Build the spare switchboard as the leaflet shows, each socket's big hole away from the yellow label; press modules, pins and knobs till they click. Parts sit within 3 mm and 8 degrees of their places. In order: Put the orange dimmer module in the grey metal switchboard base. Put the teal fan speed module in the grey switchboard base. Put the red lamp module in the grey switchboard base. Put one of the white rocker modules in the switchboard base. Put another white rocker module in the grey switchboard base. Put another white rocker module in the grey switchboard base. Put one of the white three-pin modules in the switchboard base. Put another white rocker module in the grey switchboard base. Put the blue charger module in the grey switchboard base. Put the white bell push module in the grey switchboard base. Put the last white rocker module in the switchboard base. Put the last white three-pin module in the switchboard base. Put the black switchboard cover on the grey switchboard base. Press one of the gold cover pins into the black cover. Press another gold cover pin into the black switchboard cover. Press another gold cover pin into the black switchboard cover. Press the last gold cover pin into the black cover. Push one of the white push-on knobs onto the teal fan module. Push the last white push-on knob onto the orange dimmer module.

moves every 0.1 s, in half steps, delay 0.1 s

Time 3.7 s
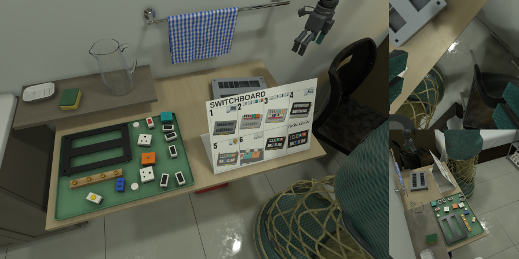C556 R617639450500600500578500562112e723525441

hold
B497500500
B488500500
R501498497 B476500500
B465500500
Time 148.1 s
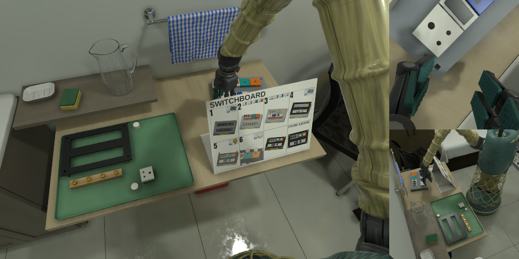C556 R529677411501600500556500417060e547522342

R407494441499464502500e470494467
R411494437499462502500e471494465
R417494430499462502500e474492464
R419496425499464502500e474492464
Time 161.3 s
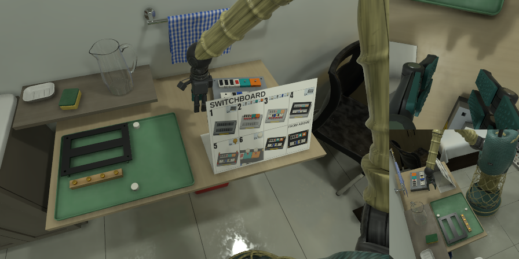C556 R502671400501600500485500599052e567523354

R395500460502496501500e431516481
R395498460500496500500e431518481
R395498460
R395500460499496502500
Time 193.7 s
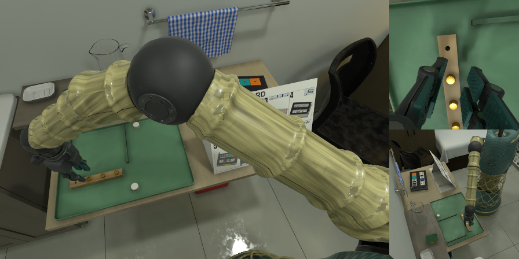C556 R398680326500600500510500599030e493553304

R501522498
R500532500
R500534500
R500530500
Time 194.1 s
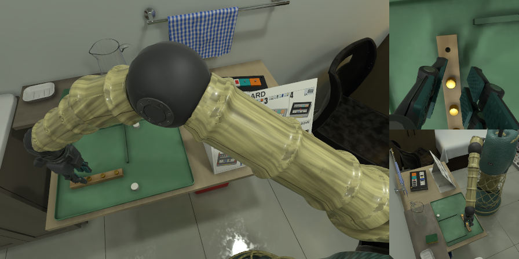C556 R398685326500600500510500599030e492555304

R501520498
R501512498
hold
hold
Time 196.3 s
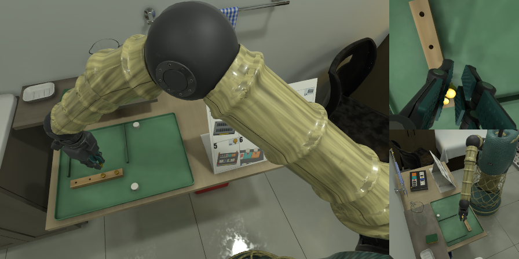C556 R412677337500600500525500597014e500544308

R588506565500524500500
R588504565501524498500
R589504564501524498500
R588502565501524498500
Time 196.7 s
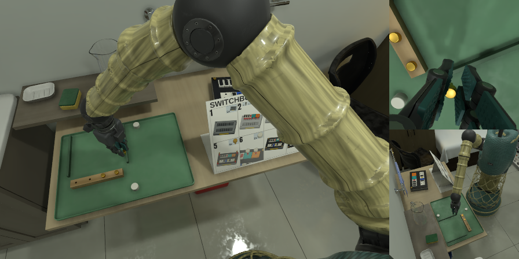C556 R432678351499600500543500590014e509537315

R590502566501524498500
R588502565500522500500
R588500565500522500500
R591500564499524497500
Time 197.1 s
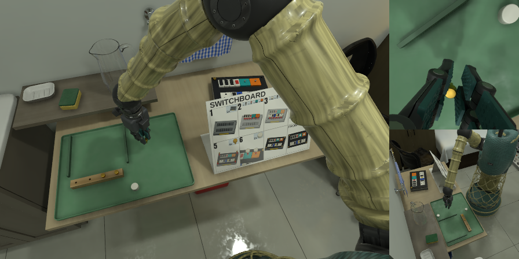C556 R451679366499600500558500581014e518531322

R589498564501526498500
R586496564501524498500
R588496565501524498500
R588496565500524500500
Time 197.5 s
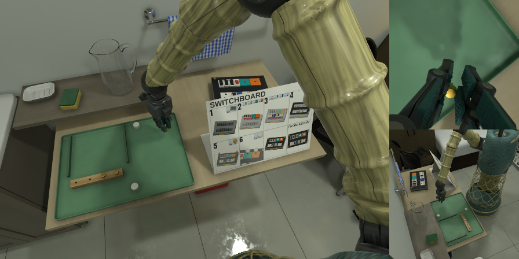C556 R471678381500600500572500569014e527528330

R588494565500524500500
R588492565501524498500
R587494563501524498500
R586492564501522498500
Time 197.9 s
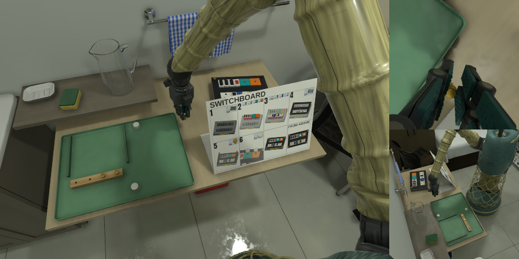C556 R490677395500600500584500555014e537525338

R588490565500524500500
R589492564500524500500
R589492564501524498500
R586490564501524498500
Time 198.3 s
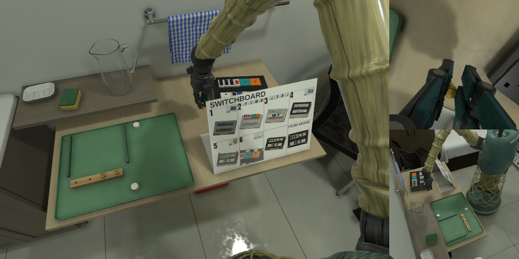C556 R510676410499600500592501539014e548524345

R586490564501524498500
R589492563501524498500
R589494564500524500500
R589494563500522500500
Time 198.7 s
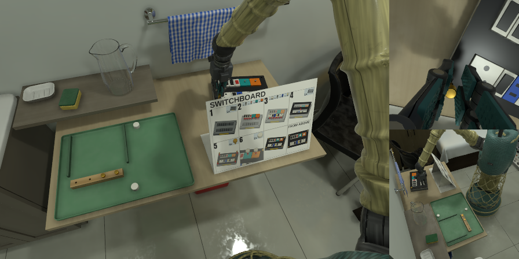C556 R529674424500600500598500521014e558524351

R589494563501522498500
R590494562501524498500
R587492563501524498500
R588494561501524498500
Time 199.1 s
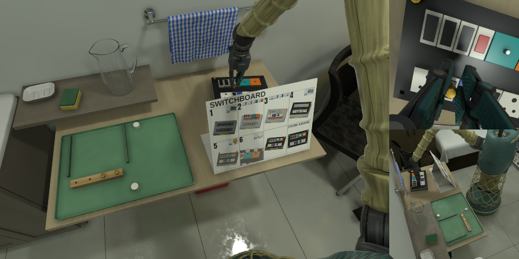C556 R548673438500600499600500504014e568527358

R588496561501524498500
R584496559500522500500
R580496554500520500500
R574498549503520499500
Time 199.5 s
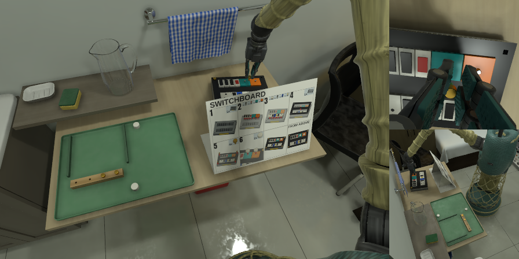C556 R567672452500600499599500486014e577531365

R564502542503518499500
R553506536501514498500
R544510529501508498500
R534516522500506500500
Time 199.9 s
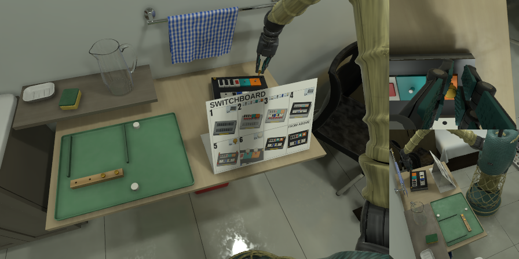C556 R581673461500600500597500475014e583535370

R522516514
R512518506
R504514505
R502508501
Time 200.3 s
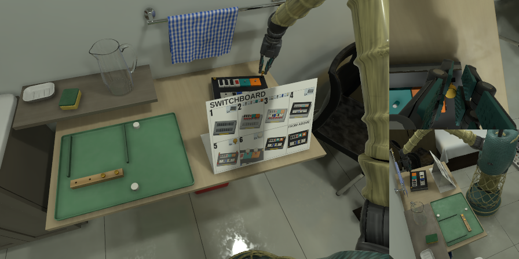C556 R585677464500600499596500473015e586539373

R501504498
hold
hold
hold
hold
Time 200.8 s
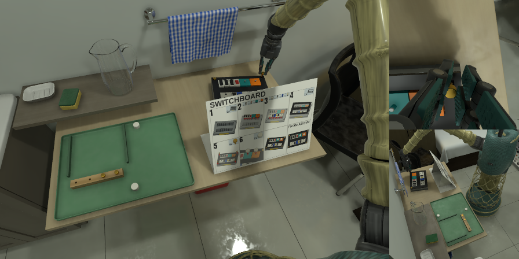C556 R586678464500600500596500473015e586541374

hold
hold
R497498496
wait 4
R503500499
R503502499
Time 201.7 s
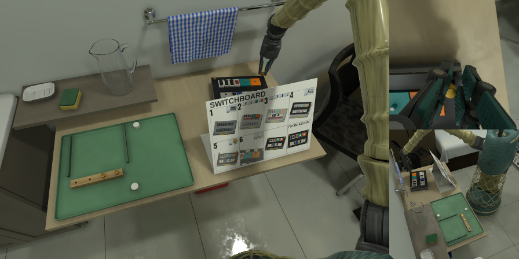C556 R585678464500600500596500473015e586540374

R501506498
R499508497
R499510497
R500508500
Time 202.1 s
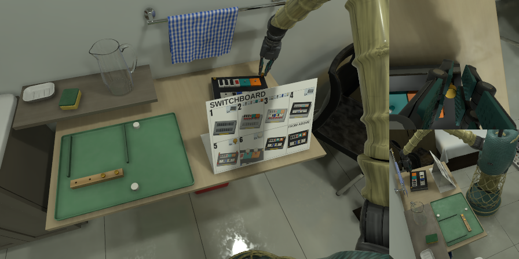C556 R586680464500600500596500473015e586541375

R500508500
R500510500
R500512500
R500512500
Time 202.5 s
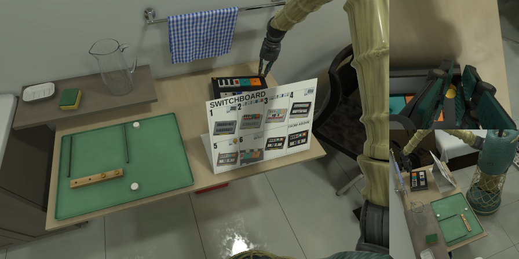C556 R586681464500600499596500473015e586542376

R500512500
R501512498503502499500
R501516498
R500516500
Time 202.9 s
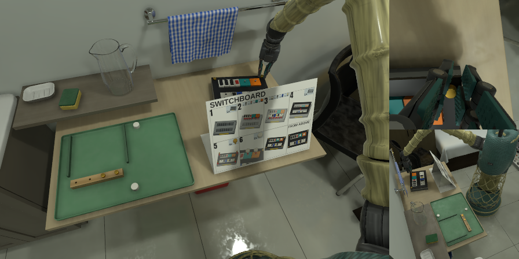C556 R586683464500600500596500472015e586543376

R500516500500500500500
hold
hold
R499504497
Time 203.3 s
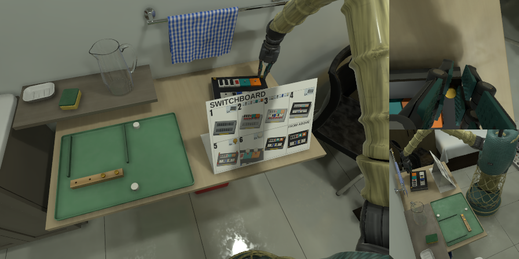C556 R586684464500600500596500472015e586544377

R499500497500500500511
hold
hold
R500498500
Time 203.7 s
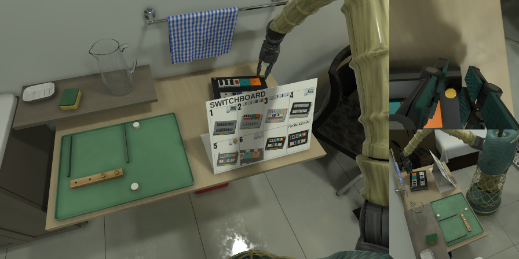C556 R586684464500600499596500472026e586544376

R500498500
R498494499
R496486495
R486474488
